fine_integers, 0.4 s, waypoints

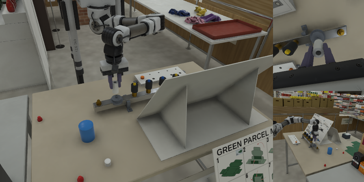R 720 -67 980, 0 0 -100, -1 -100 0, 27. Base. Camera 1413 -265 1482, -73 32 -60, 39 92 2
71961,-6691,98015,31405,-219,-35,2650,0,0,0

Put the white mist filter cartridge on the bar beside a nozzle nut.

72648,-6577,97115,31399,-316,59,1823,-28,20,4
